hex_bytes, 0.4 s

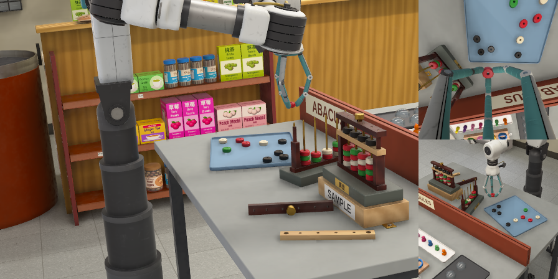R 204 454 1900, 1 100 0, 49 -1 87, 22, tips 0 -18 199, 15 9 199, -14 8 199. Base. Camera 1468, -2 28 96, 100 8 0

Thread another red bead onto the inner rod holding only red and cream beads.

45F570734800800800F6080080080080B7F3800800800800800800800
